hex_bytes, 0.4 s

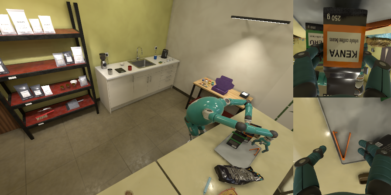R 1299 1127 759, 0 100 0, -41 0 91, 82, tips 0 -50 146, 12 49 147, -12 49 147. L 1273 1114 919, -44 35 -83, 88 0 -47, 78, tips 0 50 145, 12 -45 147, -12 -45 147. Base. Camera 1227, 5 59 81, 100 -8 0

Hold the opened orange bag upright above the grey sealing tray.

82C844A1381C8048005898008008008008008008008008008D87DA84581C7FF80C7F7800800800800800800800800800800800800
